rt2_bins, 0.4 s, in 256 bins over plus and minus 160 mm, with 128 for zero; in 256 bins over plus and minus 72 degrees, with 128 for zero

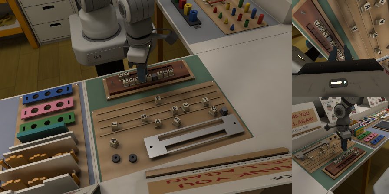R 421 86 868, 0 0 -100, 90 -44 0, 22. Camera 921 -12 1349, -64 13 -75, 27 96 -6

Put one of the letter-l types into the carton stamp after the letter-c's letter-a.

0 193 179 125 128 128 60 205
